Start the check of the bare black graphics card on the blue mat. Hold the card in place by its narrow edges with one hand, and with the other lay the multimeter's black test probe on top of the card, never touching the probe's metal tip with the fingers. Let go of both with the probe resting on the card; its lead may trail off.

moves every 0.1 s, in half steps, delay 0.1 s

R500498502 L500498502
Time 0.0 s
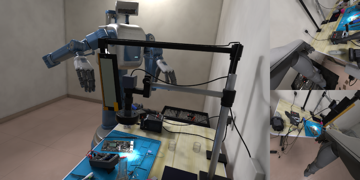C515 R426578537500600500557500418136t521485675i530648677m506649678r482650673l460647646e329552630 L557579581501600500443501582136t521515675i530352677m506351678r482350673l460353646e545604678

Ri499500500m500497500
Ri497500500m500473498r500485502l500497502
R500496504i494500500m501438479r501441491l502469509
Ri493500499m502424446r502416458l509424494
Rm503445439r503430425l510414454
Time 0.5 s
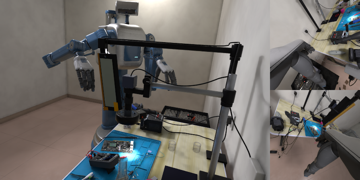C515 R426578537500600500557500418118t521485675i525648677m506600666r483607670l462626654e329552630 L557579581501600500443500582136t521515675i530352677m506351678r482350673l460353646e545604678

Rm502477457r502470440l506446436
Rm501495484r501494471l501487452
Rm500499491r501499495l500502479
Rm500500494r501500497l501500495 Lt503499500i500501500m500502500r500502500l500501501
Rr500501493l501500495 Lt498495500i501497499m500514501r500512502l499509505
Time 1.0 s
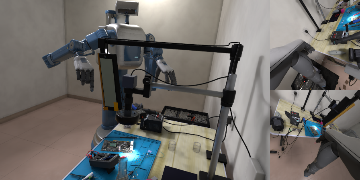C515 R426578537500600500557500418097t521484675i522643678m509562608r486556600l469555588e329552630 L557579581501600500443500582136t521515675i530352677m506351678r482350673l460353646e545604678

Rr500501495l501500497 Lt497492501i501514504m499514501r498514503l496512506
Rr500500497 L500498504t497486501i503514504m498511502r494514502l496512506
Rr500500499 Lt500483501i502514504m499514500r495515502l497512505
Lt502483500i501514502m501514499r497514501l497513504
Li500514502m502514499r500514500l498513504
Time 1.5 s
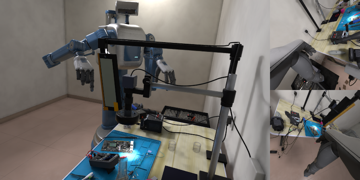C515 R426578537500600500557500418097t521484675i522643678m509562606r486557595l470555585e329552630 L557579581501600500443500582107t520497677i533366681m504372679r477372676l455370654e545604678

Li499514502m502514498r501514500l498513503
Li499514501m501513498r501514499l499513502
Li499514500m500513497r502514499l499513502
Li499512500m500513497r502513498l501513501
Li499512499m500513496r502513497l503512500
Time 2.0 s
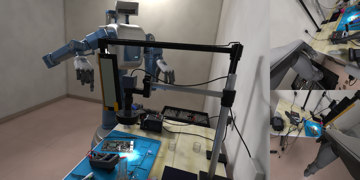C515 R426578537500600500557500418097t521484675i522643678m509562606r486557594l470555585e329552630 L557579581501600500443500582076t521489676i531391683m506394676r479394675l452392659e545604678

Li499511499m500513496r502513497l504511500
Li500507499m500512495r502513496l505511499
Li500505499m500512495r502513496l505511499
Li500504499m500512494r501512495l505511498
L502496506i500504499m500511494r501512495l504511498
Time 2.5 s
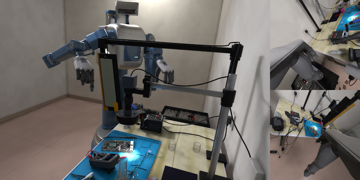C515 R426578537500600500557500418097t521484675i522643678m509562606r486557594l470555585e329552630 L557579581501600500443500582059t521489676i531404682m506414668r482416669l459411658e545604678

Li500504498m501511493r501512494l504511497
L500496504m501510493r502511494l504511497
Li499504498m500510492r502511493l504510496
Li499505498m500510492r502511493l504510496
R502496500498498500500t500502501i499500500 L500496498500502500500m500509492r501510493l504510495
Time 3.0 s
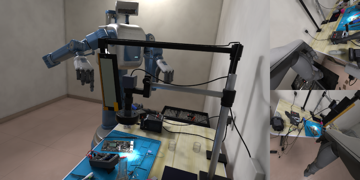C515 R426578537500600500557500418097t521484675i522643678m509562606r486557594l470555585e329552630 L557579582501600500443500582047t521489676i530410679m507432657r484434659l466429653e545604678

R506488492492488498500t500505501i500496500 L497484484498508498500m501509492r501510492l504510495e529488484
R509480481486480497500t500508501i500493500 L492472466496516496500m501508491r501509492l504509495e559478473
R511474475482472495500t500510501i500491500 L489464453494522496500m500508491r502509492l505509494e582466465
R513474473482470493500t500512501i500491500 L487460447494524496500t500501501m500507491r501509491l505509494e590458461
R512474471482468493500i500490500 L487454441492526496500t500502501m500507491r501508491l505508493e594448457
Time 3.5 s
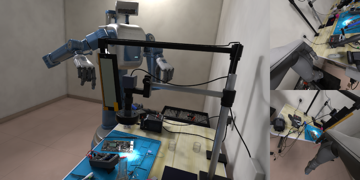C515 R428574532503599490569491428083t521493677i522634678m509562606r486557594l470555585e329552630 L555574573503600498453504588039t521489676i530414678m508446642r486450647l471444645e556600673

R510474471479468491500i500490500 L484450435492530496500m500506491r501508491l505508493e596440455
R510474471479468491500t500501498i500490500 L484446429492534496500t500502500m500506490r501507490l505507493e604426454
R510474471480470493500t500505499i500489500 L482444427490534497500m500505490r501507490l505505494e610412456
R512474469480470493500t500508500i500489500 L482442425490536497500t499500500m500505490r501506490l505503495e608402458
R510474471480470493500t500510500i500489500 L482442423490536499500t500498499m500504490r501506490l504502496e602394462
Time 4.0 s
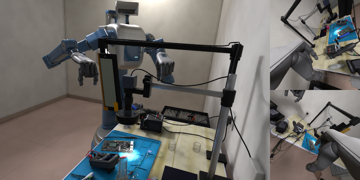C515 R431568523513596475585476454064t522504677i522617678m509562606r486557594l470555585e330553629 L550562555508599491479510597037t521492677i530414678m508455627r488462632l473456634e581582661

R508474471479468491500t500511500i500490500 L484442421488536499500t500497499m500504490r501505490l504501496e592388465
R510474469481468491500t500511500i500489500 L483446419488536499500m500502492r500503492l504500497e576390468
R510474469482468493500t500511500i500489500 L481450417488536499500t500499500m500501494r500502494l504500497e540416466
R510476469482470495500t500511500i500489500 L481452413488536499500m500499495r500501494l504500497
R508476469480470493500t500511500i500489500 L481458411488536499500m500499496r500501495l504500497
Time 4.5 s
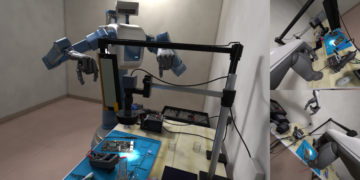C515 R435561514527590465593466484039t522521677i522600678m509562606r486557594l470555585e332553622 L546549533509598483511516598032t521489676i530414678m508459613r489467620l474460628e601555650

R510474469480468493500t500511500i500489500 L481462409488534497500m500498496r500500495l504500497
R510474469480468493500t500511500i500493500 L483466409488532497500m500498496r499500495l504499497
R510474469482468493500t500511500i500494500 L483468411488532497500l504499497
R510476467482470493500t500511500i500496500 L485472417488530497500m500498496r499500496l504499497
R510474467480470493500t500511500e521484443 L486474423488528499500r500499496l504500496
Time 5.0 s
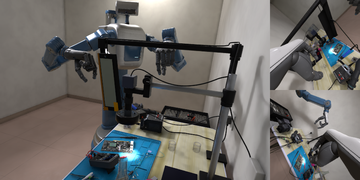C515 R438555505543581460590460517015t522538677i522587679m509562606r486557594l470555585e337555612 L541541509507597475539521590033t521489676i530414678m508457607r489466614l474461623e596542639

R510474467480468495500t500503499i501495498m500500499r500500499 L486476431490526499500m500498497r500499496l504500496e470452464
R510474467480468495500t501511497i502487496m500500496r500500496l500501497 L486478437490522499500m500498497r500499496l504500496e482436467
R510476467482470495500t500502500i500501500m500501500r500500499l500501500 L489480445490520497500m500498497r499499496l504500496e488432471
R510476469482470493500t500501500i500501500m500500501 L489482453492518498500m500498497r499499496l504500496e484436473
R508476471484474495500t500507498i500495498m500500498r500501498l500500499 L492482460492516498500m500498497r499499496l504500496e483442475
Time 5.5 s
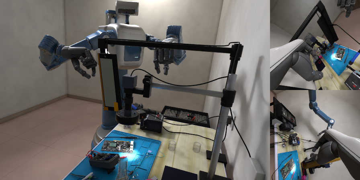C515 R442549496558571460579462548001t522549676i523580677m509562604r486557592l470556584e342550598 L538536491504595469558523578034t521489676i530414678m508453602r489464607l474462617e590527630

R507480478486478497500t499499501i499503501m500500501r500500501l500499500 L494484468494512500500m500498497r500498496l504500496e481452481
R503488490492488498500t500501500i500502501m500500501r500500501 L497490484m500497497r500498497l504499496e483476487
Rt500505499i500497499m500500498r500500498l501500498 L498494496m500497497r499498497l504499496e488492493
Rt500499501i499504501m500500501r500500501l501500501 Lm500497497r499498497l504499496
Rm500500501 Lm500497497r499498497l504499496
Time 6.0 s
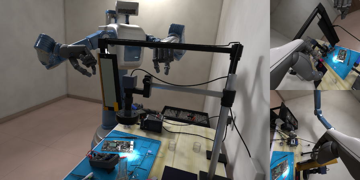C515 R443546491565566463571464561000t522553675i523578676m509562603r486557591l470555583e346546589 L537535485502594467563525574037t521489676i530414678m508449596r489462601l474462612e588517626

R500496504i499507502l500500502 L500496504498500500500m500497497r499498497l503499496
Rt500498500 Lm500497497r499498497l503499496
R500494504 Lm500497497r499498497l503500496
R500494506 L500498504m500497498r499498497l503499495
Lr499498497
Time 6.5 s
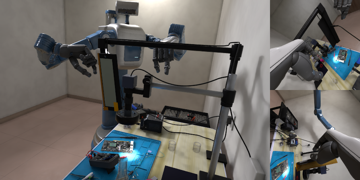C515 R443546491565566463571465561004t521548677i522584678m509562606r486557594l470555585e346546589 L537534485502594466563525573039t521489676i530414678m508444591r488458595l474462606e588517626

R502496506 Lr499498497l503499496
Lr499497497l503499496
Ll503499496
Lt499477501i501506500r499497498l503499496
L500496504t497480502r499497498l502499496
